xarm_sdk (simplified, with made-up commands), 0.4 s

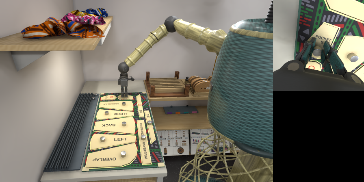R 755 -394 813, 0 0 -100, -31 95 0, 26. Base. Camera 373 756 1490, 21 -86 -47, -97 -24 1
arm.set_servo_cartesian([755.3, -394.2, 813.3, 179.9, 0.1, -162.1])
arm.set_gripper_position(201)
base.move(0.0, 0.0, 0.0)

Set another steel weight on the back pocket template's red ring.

arm.set_servo_cartesian([756.5, -392.6, 812.7, 180.0, 0.1, -162.1])
arm.set_gripper_position(135)
base.move(0.1, 0.0, 0.0)
